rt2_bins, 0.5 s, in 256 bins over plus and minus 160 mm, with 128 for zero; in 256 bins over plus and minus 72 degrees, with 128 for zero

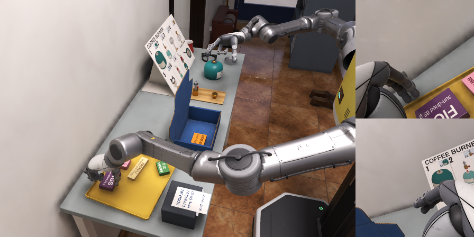R 573 -303 259, 18 85 -50, 98 -21 0, 104, tips 9 -10 133, 26 112 135, 6 113 135, -11 43 71. L 881 308 54, 0 0 -100, -100 3 0, 67, tips 12 -10 134, 26 -92 135, 7 -93 135, -11 -43 71. Base. Camera 480 854 875, 19 -74 -65, -97 -24 0

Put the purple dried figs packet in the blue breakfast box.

0 128 128 128 128 128 128 0 128 128 128 128 128 128 128 128 128 128 128 128 128 128 110 128 128 128 111 128 124 128 127 131 128 128 131 128 129 128 128 128 128 128
